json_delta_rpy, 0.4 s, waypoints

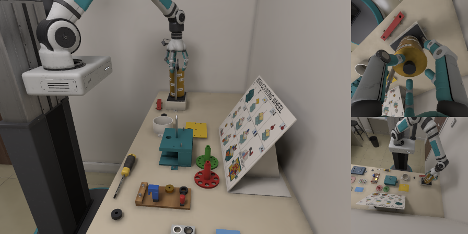R 451 436 229, 0 0 -100, 100 -5 0, 64, tips 0 -28 146, 58 -19 153, 27 37 147, -27 37 147, -59 -19 153. Base. Camera 524 -811 525, -6 90 -44, 100 6 -1

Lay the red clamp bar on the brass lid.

{"arm": {"position": {"x": -1.8, "y": -0.1, "z": 44.0}, "grip": 0.52, "thumb": {"thumb_x": 0.0, "thumb_y": -0.6, "thumb_z": 0.1}, "index": {"index_x": 20.3, "index_y": -6.3, "index_z": -4.3}, "middle": {"middle_x": 9.5, "middle_y": 12.8, "middle_z": -1.0}, "ring": {"ring_x": -9.2, "ring_y": 12.4, "ring_z": -1.0}, "little": {"little_x": -20.4, "little_y": -6.3, "little_z": -4.3}}}
